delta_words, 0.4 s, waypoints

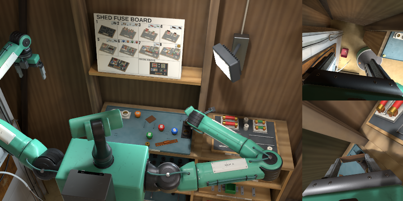R 196 1271 1201, 3 67 74, 59 59 -55, 74. L -607 1045 1276, 0 100 0, 99 0 -15, 110. Base. Camera 1387, -1 69 72, 100 2 0

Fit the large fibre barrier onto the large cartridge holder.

R right 130 down 2 away 5 tipaway 2 ccw 16 tipright 25 close 10 L right 0 tipaway 0 B500500500
